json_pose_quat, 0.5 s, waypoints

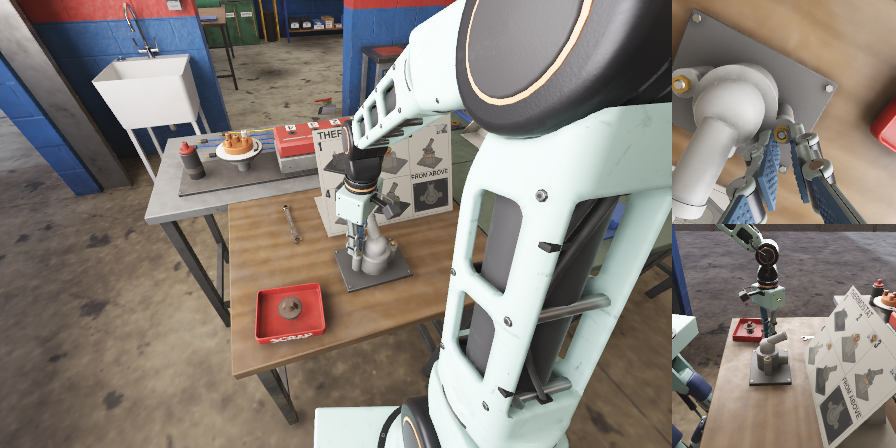R 428 77 957, 0 0 -100, -85 53 0, 12. Base. Camera 2 134 1459, 71 -1 -71, -2 -100 0
{"arm": {"position": [0.428, 0.077, 0.957], "rotation": [0.002, 0.484, -0.875, 0.000], "gripper": 0.012}, "base": [0.000, 0.000, 0.000]}

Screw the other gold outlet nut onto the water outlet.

{"arm": {"position": [0.428, 0.075, 0.957], "rotation": [0.003, 0.384, -0.923, 0.003], "gripper": 0.028}}
